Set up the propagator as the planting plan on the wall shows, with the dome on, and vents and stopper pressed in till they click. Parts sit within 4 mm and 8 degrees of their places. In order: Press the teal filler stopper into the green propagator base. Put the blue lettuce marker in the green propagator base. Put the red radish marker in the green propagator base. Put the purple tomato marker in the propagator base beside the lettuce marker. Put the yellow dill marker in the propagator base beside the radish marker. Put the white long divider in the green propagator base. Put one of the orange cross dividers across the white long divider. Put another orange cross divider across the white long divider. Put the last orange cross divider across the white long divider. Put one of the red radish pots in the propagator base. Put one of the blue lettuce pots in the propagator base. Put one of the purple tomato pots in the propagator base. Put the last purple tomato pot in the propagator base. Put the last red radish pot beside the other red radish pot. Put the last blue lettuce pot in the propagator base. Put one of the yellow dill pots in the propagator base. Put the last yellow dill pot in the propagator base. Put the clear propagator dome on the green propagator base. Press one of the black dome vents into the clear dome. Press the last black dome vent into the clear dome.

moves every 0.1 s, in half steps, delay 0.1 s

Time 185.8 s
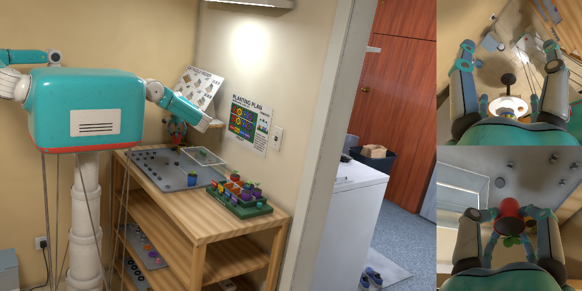C519 R461671785513598514497487599045t500471623i529500623m500530623r470500623e494629714 L311627721500600499585500552126t500573623i573500623m500427623r427500623e261577670

R559478412498508500500e557456412
R562482413500508500500
R564486413500508500500
R566488414500506500500
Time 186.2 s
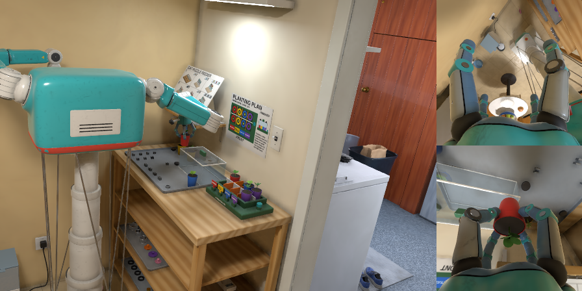C519 R475665764513598513503486599045t500471623i529500623m500530623r470500623e506622695 L311627721500600499585500552126t500573623i573500623m500427623r427500623e261577670

R569490418498506500500
R569494420498508499500
R571498419500508498500e490500396
R572502421500506498500e482502397
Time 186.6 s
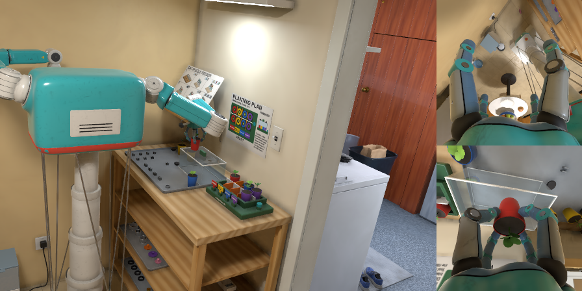C519 R490664746513598512508487599045t500471623i529500623m500530623r470500623e508619671 L311627721500600499585500552126t500573623i573500623m500427623r427500623e261577670

R574504423500508500500e475502405
R575506425500508500500e465516414
R575510425500506500500e455528424
R575516427498506499500e452534437
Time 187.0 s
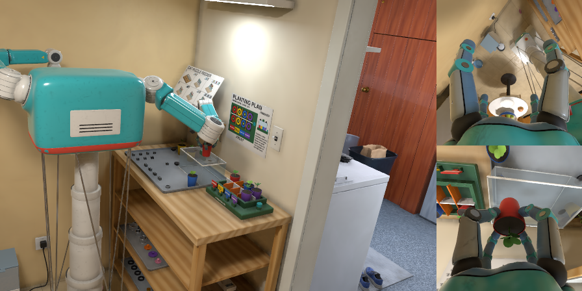C519 R506665729514598512513487598045t500471623i529500623m500530623r470500623e503621650 L311627721500600499585500552126t500573623i573500623m500427623r427500623e261577670

R573520427498508499500e452538452
R572528430500508500500e452538462
R570536432500506500500e455538474
R559540445e465528484
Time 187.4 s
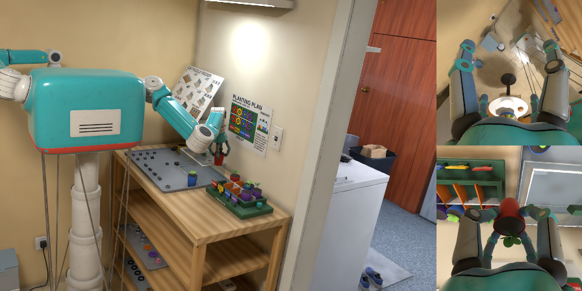C519 R522670713514598511518487597045t500471623i529500623m500530623r470500623e492629639 L311627721500600499585500552126t500573623i573500623m500427623r427500623e261577670

R538544462e477518491
R522534480
R508516492
hold
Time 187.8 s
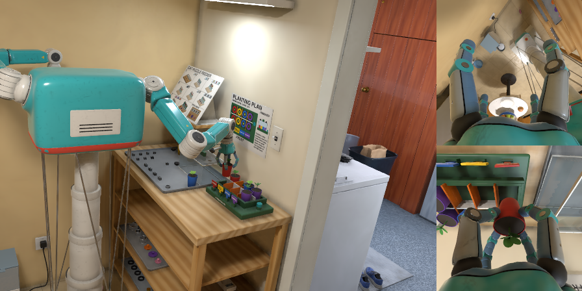C519 R532679705515598510520487597045t500471623i529500623m500530623r470500623e487633636 L311627721500600500585500552126t500573623i573500623m500427623r427500623e261577670

hold
hold
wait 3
R498496500
hold
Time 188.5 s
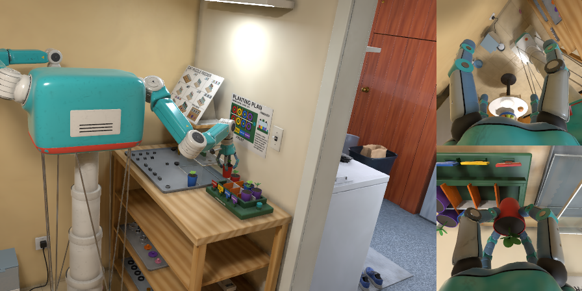C519 R532680704515598510520487597045t500471623i529500623m500530623r470500623e487633636 L311627721500600499585500552126t500573623i573500623m500427623r427500623e261577670

R500498500
hold
R500502500
R501518496
R500538492502500500500
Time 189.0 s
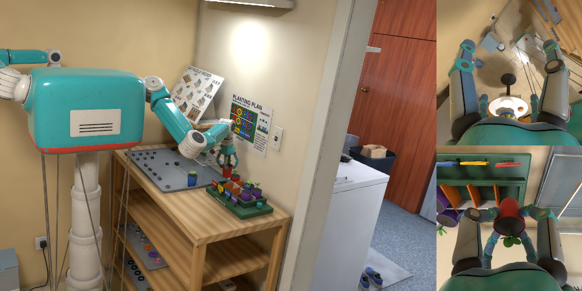C519 R532680705515598510520487597045t500471623i529500623m500530623r470500623e487633636 L311627721500600499585500552126t500573623i573500623m500427623r427500623e261577670

R501552496
R500558498
R498552500
R498540500
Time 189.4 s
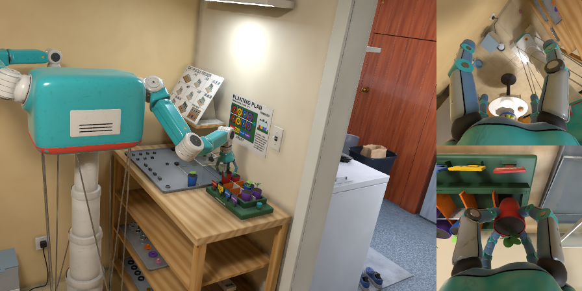C519 R532691704515598511520486597045t500471623i529500623m500530623r470500623e483637637 L311627721500600500585500552126t500573623i573500623m500427623r427500623e261577670

R500520500
hold
hold
hold
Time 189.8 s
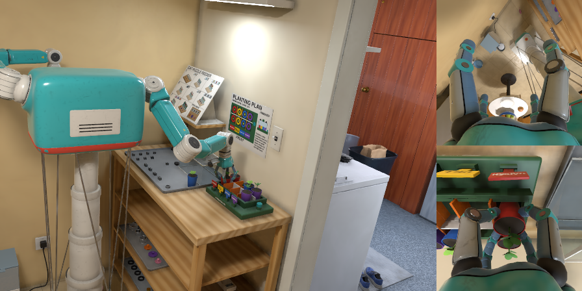C519 R532696704516598511520486597045t500472623i529500622m500530623r470500623e482639638 L311627721500600500585500552126t500573623i573500623m500427623r427500623e261577670

R500504500t500504499i494500498m500493498r507500498
Rt500501500i499500500m500500501r501500500
Rt500498500i502500500m500502500r499500500
Rt500497500i503500500m500503500r497500500
R502500500t500496500i504500500m500503499r496500500
R500492498t500492500i508500500m500507500r492500500
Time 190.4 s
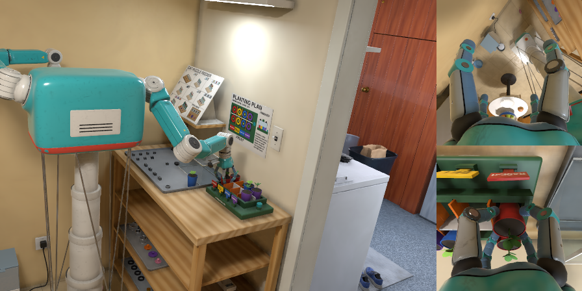C519 R532697704516598511520486597049t500469623i531500623m500532623r468500623e482640638 L311627721500600499585500552126t500573623i573500623m500427623r427500623e261577670

R500468498t500489500i510500500m500509500r491500500
R500444498500498500500t500488500
R493420506497492505500t500494500
R480410513494484508500
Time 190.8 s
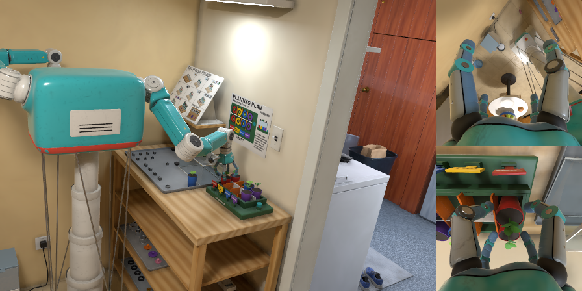C519 R531689704515598511518486597070t500457623i540500623m500541623r460500623e483637636 L311627721500600499585500552126t500573623i573500623m500427623r427500623e261577670

R449432518492480510500t500501500i501500501
R418464519492480510500r499500500e502498501
R402488519492480510500
R398498522492480508500
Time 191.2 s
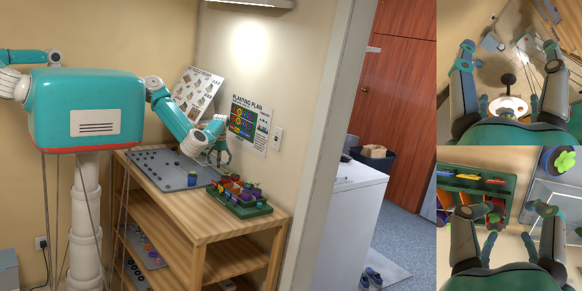C519 R521677707508599507506492599071t500457623i542500623m500542623r459500623e488632636 L311627721500600499585500552126t500573623i573500623m500427623r427500623e261577670

R397500524492480508500
R403500525492482508500
R424508518494486508500
R447518512497492505500
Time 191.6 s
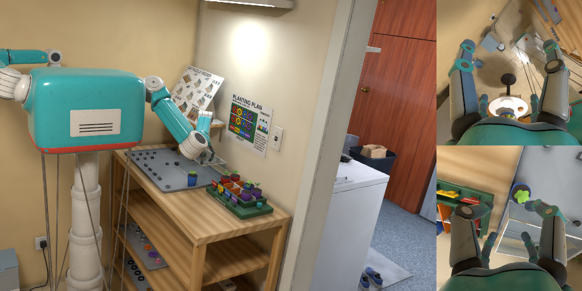C519 R496677712501600501491499600071t500457623i542500623m500542623r458500623e487635639 L311627721500600499585500552126t500573623i573500623m500427623r427500623e261577670

R474514504
hold
hold
R500498500
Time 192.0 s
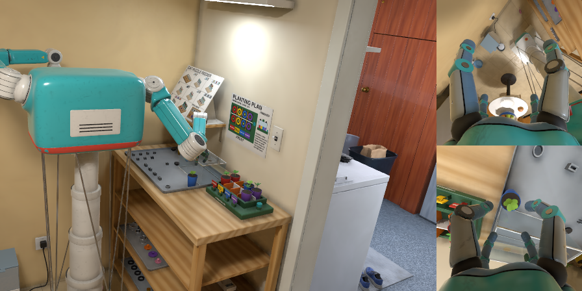C519 R491680713500600500488500599071t500457623i542500623m500542623r458500623e486638641 L311627721500600499585500552126t500573623i573500623m500427623r427500623e261577670

hold
R498498499505508497500
R497498497510516491500
R495500495511524487500
R491504498513528487500
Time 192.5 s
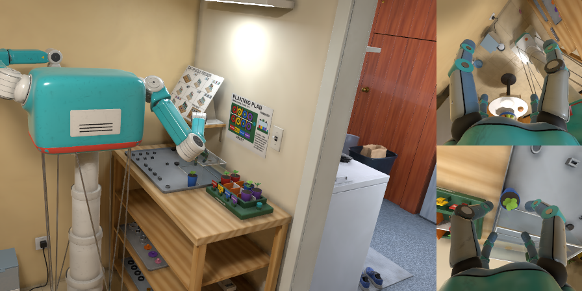C519 R491680713503600504494497600071t500457623i542500623m500542623r458500623e484638639 L311627721500600499585500552126t500573623i573500623m500427623r427500623e261577670

R491506498513526487500
R493504497510520489500
R498502499505510495500
hold
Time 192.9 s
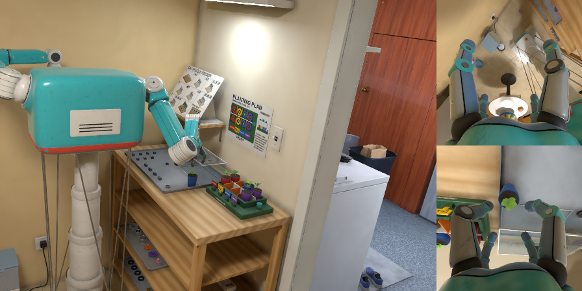C519 R490681713514598511512488598071t500457623i542500623m500542623r458500623e477642635 L311627721500600499585500552126t500573623i573500623m500427623r427500623e261577670

hold
hold
R500516498
R500536498
